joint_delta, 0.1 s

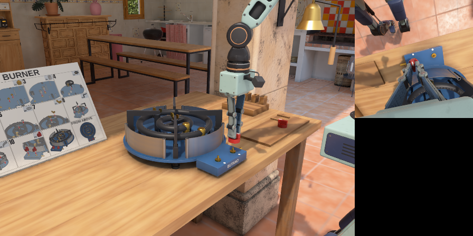R joints -31 20 2 127 -2 34 26, 346 200 107, 0 -1 -100, -14 99 -1, 11. Torso joints 379. Base. Camera -223 879 462, 73 -59 -34, -63 -78 0

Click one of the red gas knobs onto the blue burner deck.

R500514502499505488504489 B500500500
